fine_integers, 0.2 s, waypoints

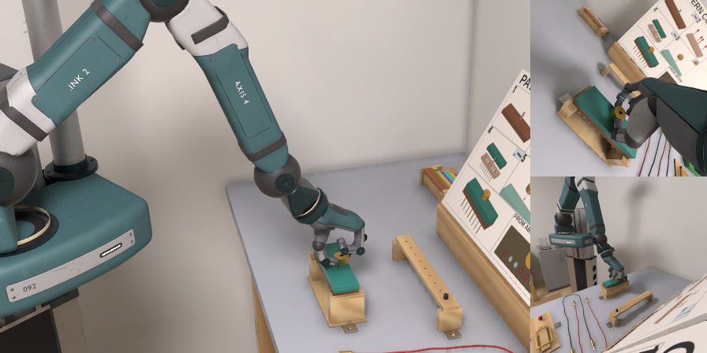R 262 488 76, 0 0 -100, 41 91 0, 8, tips 10 31 108, 25 64 109, 6 45 69. Base. Camera 1064 -379 837, -67 59 -44, 68 73 -6
26192,48797,7600,6530,30718,-17,787,995,3132,10763,2470,6371,10887,640,4468,6925,0,0,0

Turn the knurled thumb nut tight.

26260,48915,7544,6539,30710,-31,0,1795,3232,10563,1870,5971,10687,643,4468,6849,-20,2,2
